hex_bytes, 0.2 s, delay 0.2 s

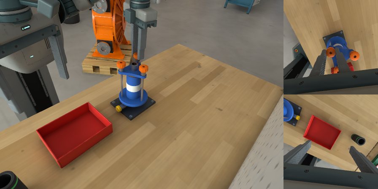R -223 282 327, 0 100 0, -42 0 -91, 128. L 1 325 596, 0 100 -1, 57 0 -82, 29. Camera 541, 3 66 75, 100 -5 0

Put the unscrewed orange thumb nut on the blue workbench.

8008008008008008000007FE80780081580726FFF3
